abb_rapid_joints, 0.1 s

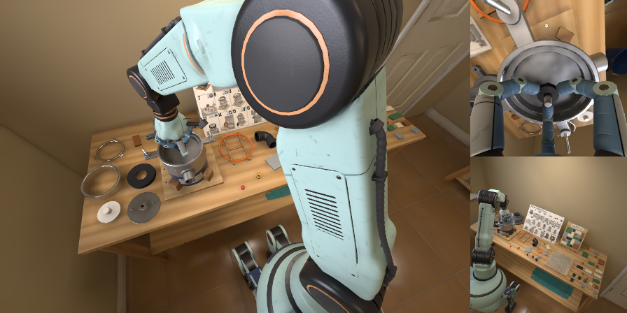R joints -24 17 96 -5 57 -99, 439 194 155, 1 1 -100, -57 82 0, 30, tips 0 -24 132, 20 10 132, -20 10 132. Torso joints 180. Base. Camera 42 180 637, 50 -23 -83, -42 -91 0
MoveAbsJ [-23.7,16.8,96.1,-4.8,56.8,-98.6], vmax, fine, tool0;
g_MoveTo 29.7;
Set_thumb [0.0,-23.9,131.7];
Set_index [19.8,10.0,131.8];
Set_middle [-20.1,10.1,132.2];
Set_torso [180.0];
Set_base [0.0,0.0,0.0];

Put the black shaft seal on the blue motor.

MoveAbsJ [-23.6,16.7,96.2,-4.8,56.8,-98.7], vmax, fine, tool0;
g_MoveTo 14.8;
Set_thumb [0.0,-22.3,131.0];
Set_index [18.5,8.5,130.9];
Set_middle [-17.3,8.2,131.0];
